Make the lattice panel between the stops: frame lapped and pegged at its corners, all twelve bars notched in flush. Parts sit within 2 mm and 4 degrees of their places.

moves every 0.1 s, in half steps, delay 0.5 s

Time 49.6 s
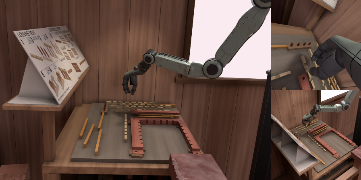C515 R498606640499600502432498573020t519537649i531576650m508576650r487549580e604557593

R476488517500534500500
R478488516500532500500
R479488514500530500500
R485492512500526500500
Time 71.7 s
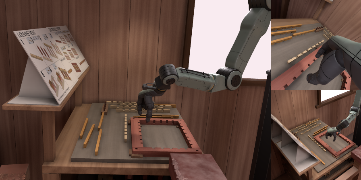C515 R516610551492600501456495589038t520518649i520596650m508552590r486549580e615564560

R446474589499470509500t500504500i500496500
R446474589499468509500t500504499i501494499r500500499
R446474589497468510500t500500499i500498500r500499500
R446474589496470508500t500501500r500499500
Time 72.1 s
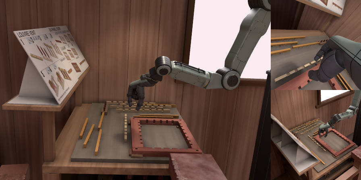C515 R502603572487599497434493574018t520530649i521581650m508552590r486549580e616565571

R444472589496470508500r500500501
R444474589496470508500
R446474589494468508500
R449474584494470506500
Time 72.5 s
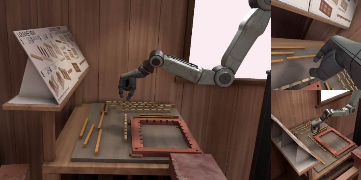C515 R491598589483598494420490559010t520535649i521576650m508552590r486549580e612564578

R450474581496472506500
R454478573496474506500
R461480564496478506500
R465482557496482506500
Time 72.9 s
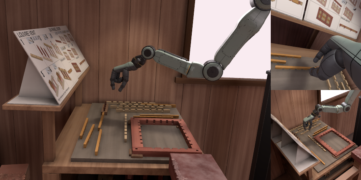C515 R478592611480597486408487536009t520536649i521576650m508552590r486548580e598556593

R470484547497484503500
R475486538497486503500
R487492524
R496496506500498500500
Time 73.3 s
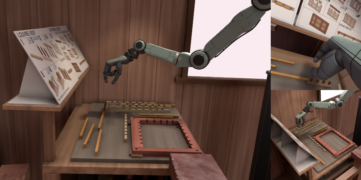C515 R467587628481596478403484516009t520536649i521576650m508552590r486548580e585542607

hold
hold
R500502500
R501506502e502508499
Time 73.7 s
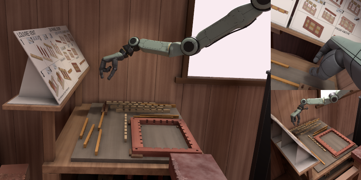C515 R461584637481595473402482505009t520536649i521576650m508552590r486548580e577528616

R501516502e502520499
R500528500e500530500
R499536498e500538500
R499546498e500540500
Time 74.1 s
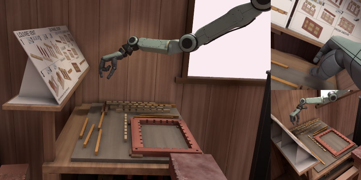C515 R461584637482595474402482504009t520536649i521576650m508552590r486548580e577528616

R500554500e498538501
R500546500e500538500
R500536500e500540500
R500536500e500542500
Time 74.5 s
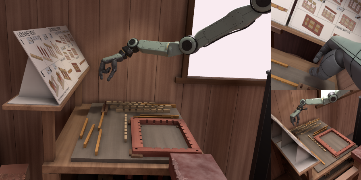C515 R461589638482595474402482505009t520536649i521576650m508552590r486548580e577534616

R500542500e500542500
R500544500e500542500
R500542500e500542500
R500540500e502542499
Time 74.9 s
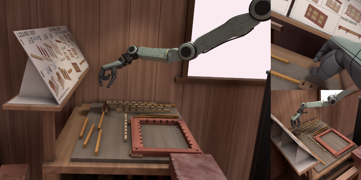C515 R461599637482595474402482505009t520536649i521576650m508552590r486548580e577543616

R500540500e500542500
R500540500e500544500
R500542500e502544499
R500542500e502544499
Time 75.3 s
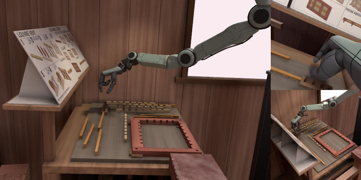C515 R461607637482595474402482505009t520536649i521576650m508552590r486548580e577550616

R500538500e502544499
R500530500e502546499
R502520499e502532499
hold
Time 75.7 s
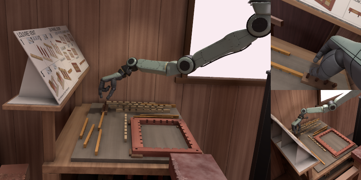C515 R461618638482595474402482505009t520536649i521576650m508552590r486548580e577562616

R500500500
hold
hold
hold
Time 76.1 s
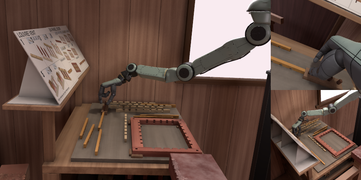C515 R461625638482595474402482505009t520536649i521576650m508552590r486548580e577569616

R500516500
R500530500
R500532500
R500526500
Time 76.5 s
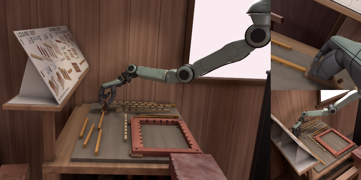C515 R461626637482595474402482505009t520536649i521576650m508552590r486548580e577571616

R502516499
hold
R500500500
Rt500502500i501497500
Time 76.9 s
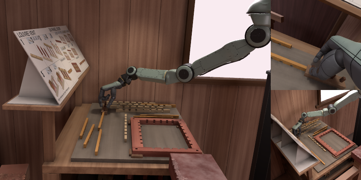C515 R461631637482595474402482505009t520536649i521576650m508552590r486548580e576569617

Rt500506500i501494500
Ri501494500
Rt499505500i500494500
Rt499505500i500494500
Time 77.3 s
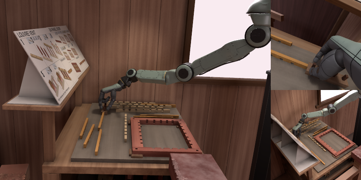C515 R461633637482595474402482505009t520536649i521576650m508552590r486548580e576569617

Rt500505500i501494500
Rt501502499i501496499r500500499
Rt501505498i501493497m500500498r500500498
Rt501509497i501490496m500500496r500500496
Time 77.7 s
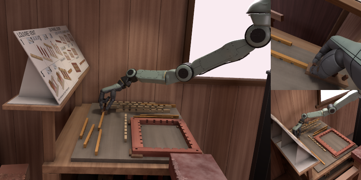C515 R461633637482595474402482505000t520542649i522570651m508552590r486548580e576569617

Rt501511496i501490496
Rt501512497m500500496r500500496
R500494500m500500496r500500497
R500486500t502510497i502490497m500500496r500500497
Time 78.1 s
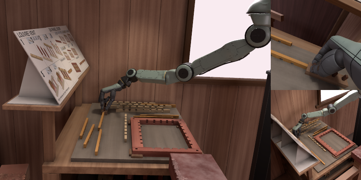C515 R461633637482595474402482505000t519543649i522567651m508552589r486548580e576569617

R500480500m500500496r500501497
R500476500
R500474500t501510497m500500496r500501497
R502472499
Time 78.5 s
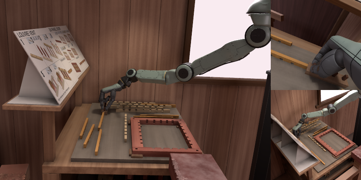C515 R461633637482595474402482505000t519544649i522567650m508552585r487548575e576569617

R519476493i501489496m500501497r500501497
R538482489
R556490485
R566494483m500501499r500501499
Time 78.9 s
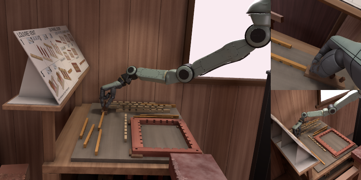C515 R461628638482595474402482505000t520544648i522567651m508552580r486549572e577570616

R574500481
R581502476
R588502473
R594502473
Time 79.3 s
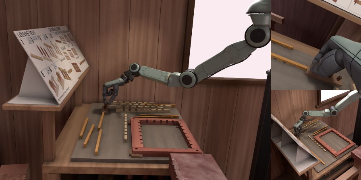C515 R468623636481595474402482505000t519544649i522567650m508553577r486550568e584581613

R599502474
R603502473
R603502473
R603502473
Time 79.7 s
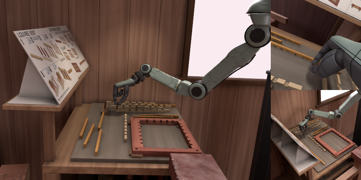C515 R483623632481595474402482505000t519544649i522567650m508554576r486551568e595592609

R602502471
R602502471
R603502473
R603502473
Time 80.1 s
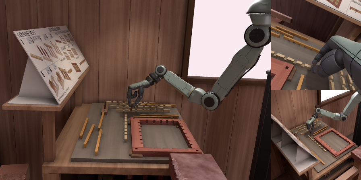C515 R506623626481595475402481505000t519544649i522567650m508554576r486551568e612603602

R603502473
R601502473
R600502471
R600502471
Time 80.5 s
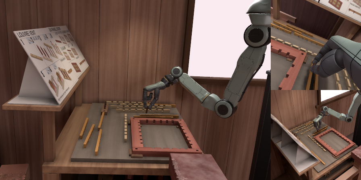C515 R528623620481595474402481505000t519544649i522567650m508554576r486551568e630611593

R599502474
R581502478
R558502484
R533502491
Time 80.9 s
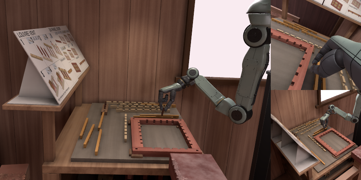C515 R551623615481595474402481505000t519544649i522567650m508554576r486551568e646614582

R513502495
hold
hold
R496504499503502484500
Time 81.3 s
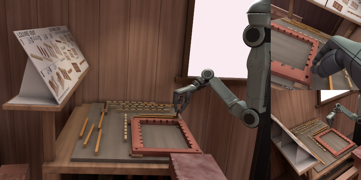C515 R572623609481595474402481505000t519544649i522567650m508554576r486551568e659613566

R493508498505506473500
R493508498504504482500t503510497
R498508501
R502508499
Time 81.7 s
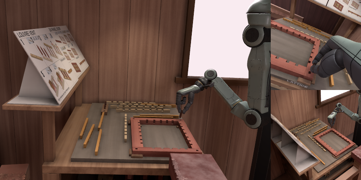C515 R573623609481595474402482505000t519544649i522567650m508554576r486551568e660613565

R502510499
R500512500
R498512501
hold
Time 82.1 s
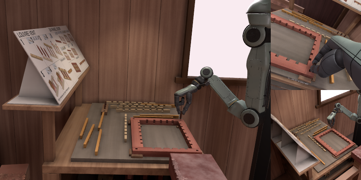C515 R573625609493597477400495507000t520544649i522567650m508554576r486551568e658614570

hold
hold
R500506500
R500512500
